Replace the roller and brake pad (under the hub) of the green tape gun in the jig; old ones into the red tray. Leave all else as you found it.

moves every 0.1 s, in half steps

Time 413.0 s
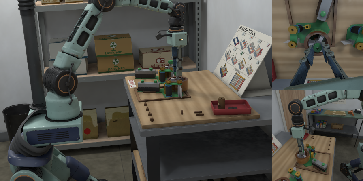C518 R544626701500600500476500597026e467538663

R500502500500610500500
R500502500500610500500e489506524
R500502500500612500500
R500502500500610500500
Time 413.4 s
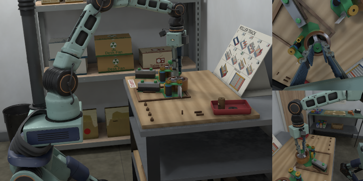C518 R544626701500600500555500584026e465539668

R500502500502612500500
R498502500502612500500
R498502500500612500500
R498504500500612500500
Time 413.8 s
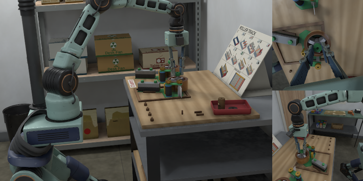C518 R544626701500600500599500515026e463541672

R498504500500612500500
R498504500500612502500e489510528
R498504500500610502500
R498504500500612500500
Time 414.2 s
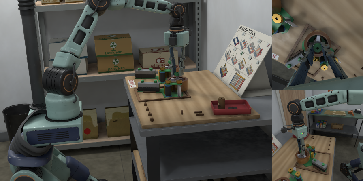C518 R544626701500600500578500437026e461542677

R498504500500612500500
R498504500500582502500
R498504502500536502500
R500502502500510500500
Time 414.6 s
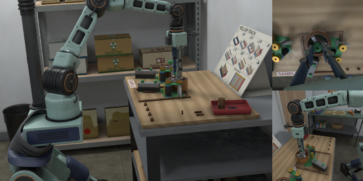C518 R544626701500600500532500405026e460544680

hold
R500502502500500500510
R500502502500500500509
R500502500
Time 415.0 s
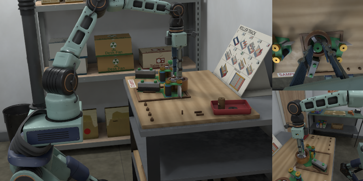C518 R544626701500600500531500405035e459544681

hold
hold
R500494500
R500488500
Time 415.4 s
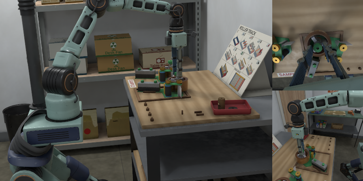C518 R544626701500600500531500405035e459544680

R500480500
R500470500500498500504e496500502
R496450497500492500500
R489432495500482500515
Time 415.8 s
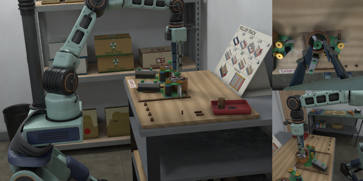C518 R544619701500600500534500406039e458543680

R478422485500456500500
R463422477500426500521
R454432474500414500500
R455446476498414500511
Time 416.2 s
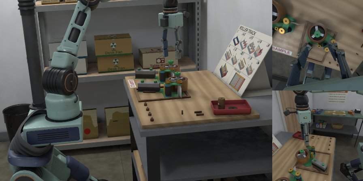C518 R537603697501600501573500431066e452535670

R463462481498432500500
R476478487500456502500
R489490493500478502500
R498498498
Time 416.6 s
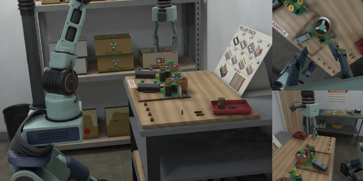C518 R531597694500600501593500463070e448530664

hold
R500500502500500500500
hold
R500500500
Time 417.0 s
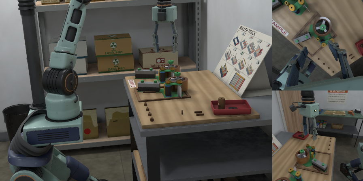C518 R531597694500600500593500463070e448530664

hold
hold
hold
hold
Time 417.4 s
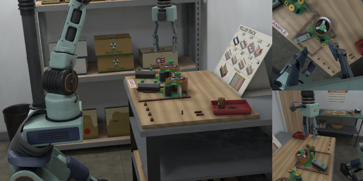C518 R531597694500600500593500463070e448530664

done
